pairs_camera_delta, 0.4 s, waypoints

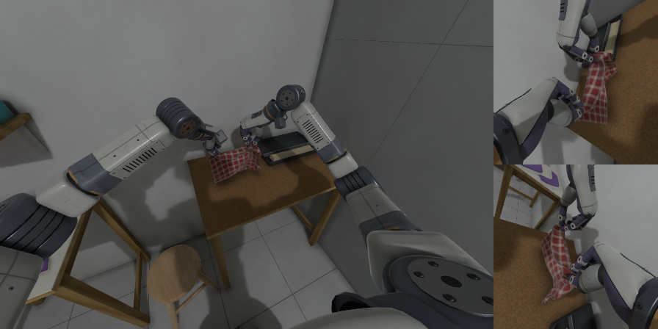R 8 -81 627, -8 64 76, -98 -20 7, 0, tips 15 34 124, 21 47 125, 4 48 126, -13 47 122, -28 49 109. L -115 -44 587, -8 65 76, -41 67 -61, 0, tips 16 -40 123, 21 -54 126, 4 -52 124, -12 -48 122, -27 -50 109. Camera 521, 0 -77 -63

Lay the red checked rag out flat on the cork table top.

R: position x=-31 y=-76 z=+30 rotation rx=+8.2 ry=-2.9 rz=+1.8 thumb thumb_x=+2 thumb_y=+17 thumb_z=-6 index index_x=-1 index_y=-10 index_z=-4 middle middle_x=+1 middle_y=-5 middle_z=-3 ring ring_x=+0 ring_y=+0 ring_z=+0 little little_x=+0 little_y=+0 little_z=+0 | L: position x=-30 y=-77 z=+29 rotation rx=+8.3 ry=-1.4 rz=+3.5 grip=+1 thumb thumb_x=+0 thumb_y=-13 thumb_z=-5 index index_x=-1 index_y=+11 index_z=-4 middle middle_x=+0 middle_y=+2 middle_z=-1 ring ring_x=+0 ring_y=+0 ring_z=+0 little little_x=+0 little_y=+0 little_z=+0
